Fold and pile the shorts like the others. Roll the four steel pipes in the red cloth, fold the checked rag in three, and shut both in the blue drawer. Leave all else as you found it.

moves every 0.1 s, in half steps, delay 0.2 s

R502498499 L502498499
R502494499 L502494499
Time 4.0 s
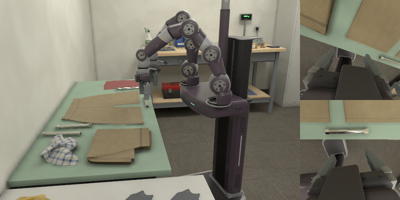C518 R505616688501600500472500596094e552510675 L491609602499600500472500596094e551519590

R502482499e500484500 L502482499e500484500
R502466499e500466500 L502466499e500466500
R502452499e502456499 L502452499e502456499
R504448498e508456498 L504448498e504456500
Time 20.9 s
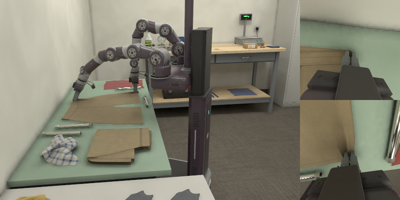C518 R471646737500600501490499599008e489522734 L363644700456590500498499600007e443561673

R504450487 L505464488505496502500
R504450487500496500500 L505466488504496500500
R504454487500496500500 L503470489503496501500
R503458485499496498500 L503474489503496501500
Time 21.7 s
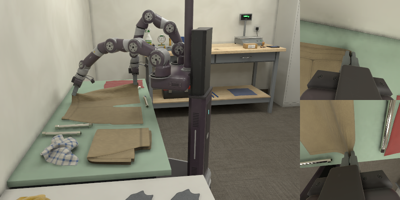C518 R472627731500600500484500599007e500507730 L363632695455589504492492599007e444547670

R504460478500496500500 L503476485503496501500
R506462477 L503476485504496500500
R505464475499496498500 L505478484504496500500
R506462472499496498500 L504478482504496503500
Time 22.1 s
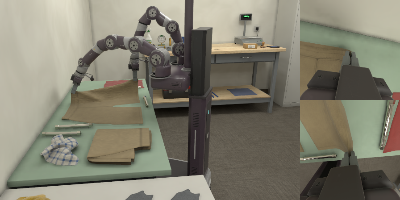C518 R472619727500600501481499598007e506502727 L364628692455589504490490599007e445542668

R505462470500496500500 L503478480504496503500
R507460465498496501500 L503478480504496500500
R507460462498496501500 L505480479504496500500
R506464463499496498500 L505480479504496500500
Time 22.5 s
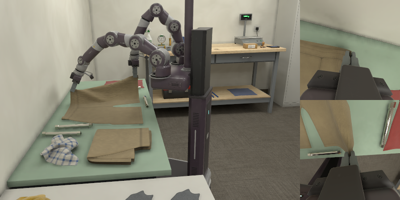C518 R473611721500600501478499598007e512497724 L364623688454589506488487598007e446537665

R505468466499496498500 L503482480504496500500
R505476475 L502486486503496501500
R505484484500498500500 L503490492
R503490494 L503492496
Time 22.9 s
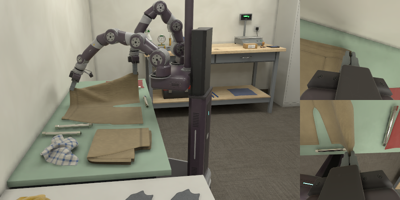C518 R473604713500600500476500597007e518494721 L365620684454588508485483597007e447532662

hold
hold
hold
hold
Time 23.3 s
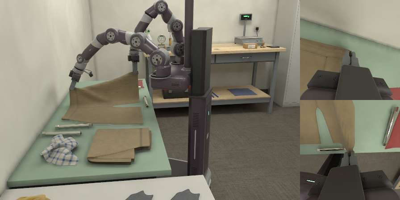C518 R473602712500600501475499597007e519493720 L365619683454588508484483597007e447531661

hold
R504500500
hold
hold
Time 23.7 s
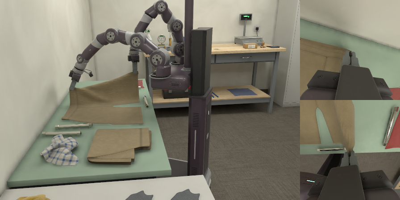C518 R473602712500600501475500597007e519493720 L365619683454588508484483597007e447531661

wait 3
B499502499
B496508496
B491517492
B486526488
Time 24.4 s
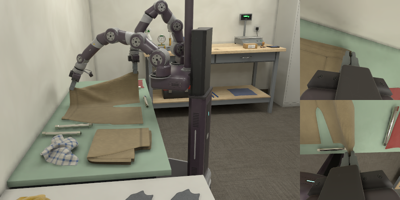C518 R474603712500600500475500597007e519493720 L365619683454588508484484597007e447531661

L503498492503500501500 B482534484
B478541480
B474548477
B472554474
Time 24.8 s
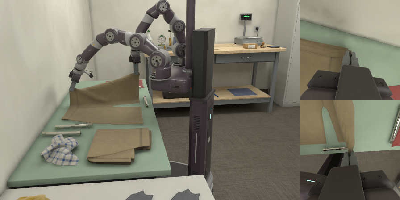C518 R477602701500600500479500598007e522493709 L366619677454588510488483598007e448531652

B471557473
B469560471
B468562470
B469562470
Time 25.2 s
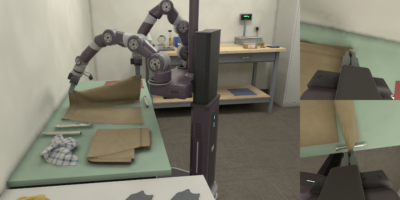C518 R480602680500600500487500599007e526493686 L369619664455588514496483598007e448531635

B469560472
B471556474
B473552475
B476547477
